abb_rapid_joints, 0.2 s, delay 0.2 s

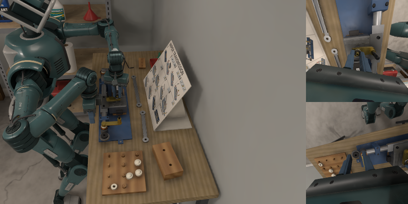R joints 108 87 -90 137 -76 102 -128, 281 -320 153, 0 0 -100, 0 100 0, 32. L joints 97 -5 -92 82 97 -88 159, 390 -117 107, 0 0 -100, -95 31 0, 17. Torso joints 369. Base. Camera 395 -1144 928, 13 75 -65, 99 -14 4
T_ROB_R: MoveAbsJ [107.8,86.9,-89.5,137.1,-75.7,101.9,-128.1], vmax, fine, tool0;
T_ROB_R: g_MoveTo 31.9;
T_ROB_L: MoveAbsJ [96.9,-5.2,-91.9,81.9,97.2,-88.4,158.7], vmax, fine, tool0;
T_ROB_L: g_MoveTo 16.8;
Set_torso [369.3];
Set_base [0.0,0.0,0.0];

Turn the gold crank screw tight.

T_ROB_R: MoveAbsJ [107.9,86.8,-89.5,137.0,-75.6,101.9,-128.2], vmax, fine, tool0;
T_ROB_L: MoveAbsJ [97.6,-5.3,-92.6,81.7,98.1,-87.9,163.3], vmax, fine, tool0;
T_ROB_L: g_MoveTo 0.0;
Set_base [0.1,-0.1,0.0];
